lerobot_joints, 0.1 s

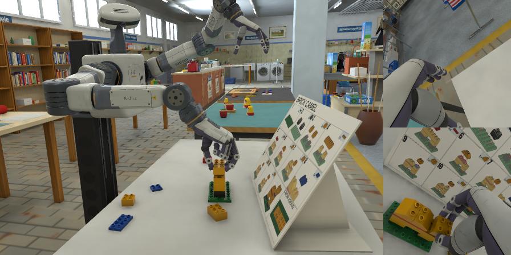R joints 67 77 -68 87 85 -53 1, 579 -492 97, 0 0 -100, 99 15 0, 25, tips 14 25 124, 25 65 126, 6 66 125, -10 42 56, -22 41 51. L joints 112 8 -73 66 70 -97 54, 630 -11 408, 0 0 -100, -100 0 0, 96, tips 15 12 123, 21 -106 124, 4 -106 125, -13 -107 122, -28 -104 102. Torso joints 587. Base. Camera 715 -1287 383, -25 94 -22, 97 25 -4
{"right_j1.pos": 67.0, "right_j2.pos": 77.2, "right_j3.pos": -67.8, "right_j4.pos": 87.1, "right_j5.pos": 84.8, "right_j6.pos": -52.6, "right_j7.pos": 0.7, "right_grip.pos": 26, "right_thumb_x.pos": 14.3, "right_thumb_y.pos": 25.4, "right_thumb_z.pos": 124.3, "right_index_x.pos": 24.6, "right_index_y.pos": 65.0, "right_index_z.pos": 125.7, "right_middle_x.pos": 5.6, "right_middle_y.pos": 66.4, "right_middle_z.pos": 124.7, "right_ring_x.pos": -9.9, "right_ring_y.pos": 42.4, "right_ring_z.pos": 56.1, "right_little_x.pos": -21.7, "right_little_y.pos": 41.4, "right_little_z.pos": 50.7, "left_j1.pos": 111.7, "left_j2.pos": 7.8, "left_j3.pos": -73.0, "left_j4.pos": 65.6, "left_j5.pos": 70.0, "left_j6.pos": -96.8, "left_j7.pos": 54.4, "left_grip.pos": 100, "left_thumb_x.pos": 15.1, "left_thumb_y.pos": 12.0, "left_thumb_z.pos": 123.1, "left_index_x.pos": 21.1, "left_index_y.pos": -105.7, "left_index_z.pos": 124.2, "left_middle_x.pos": 4.0, "left_middle_y.pos": -106.2, "left_middle_z.pos": 125.3, "left_ring_x.pos": -12.5, "left_ring_y.pos": -106.9, "left_ring_z.pos": 121.5, "left_little_x.pos": -28.1, "left_little_y.pos": -104.4, "left_little_z.pos": 102.2, "t1.pos": 586.6, "forward.pos": 0.0, "left.pos": 0.0, "turn_left.pos": 0.0}

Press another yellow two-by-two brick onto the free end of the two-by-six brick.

{"right_j1.pos": 66.9, "right_j2.pos": 77.2, "right_j3.pos": -67.9, "right_j4.pos": 87.3, "right_j5.pos": 84.6, "right_j6.pos": -52.4, "right_j7.pos": 0.9, "right_grip.pos": 11, "right_thumb_x.pos": 18.9, "right_thumb_y.pos": 61.9, "right_thumb_z.pos": 109.1, "right_index_x.pos": 21.0, "right_index_y.pos": 44.0, "right_index_z.pos": 117.7, "right_middle_x.pos": 5.1, "right_middle_y.pos": 50.5, "right_middle_z.pos": 117.7, "right_ring_x.pos": -10.2, "right_ring_y.pos": 41.8, "right_ring_z.pos": 56.4, "right_little_x.pos": -21.0, "right_little_y.pos": 40.6, "right_little_z.pos": 51.1, "left_j1.pos": 111.7, "left_j2.pos": 7.8, "left_j3.pos": -73.0, "left_j4.pos": 65.6, "left_j5.pos": 70.0, "left_j6.pos": -96.8, "left_j7.pos": 54.4, "left_grip.pos": 100, "left_thumb_x.pos": 15.1, "left_thumb_y.pos": 12.0, "left_thumb_z.pos": 123.1, "left_index_x.pos": 21.1, "left_index_y.pos": -105.7, "left_index_z.pos": 124.2, "left_middle_x.pos": 4.0, "left_middle_y.pos": -106.2, "left_middle_z.pos": 125.3, "left_ring_x.pos": -12.5, "left_ring_y.pos": -106.9, "left_ring_z.pos": 121.5, "left_little_x.pos": -28.1, "left_little_y.pos": -104.4, "left_little_z.pos": 102.2, "t1.pos": 586.6, "forward.pos": 0.0, "left.pos": 0.0, "turn_left.pos": 0.0}
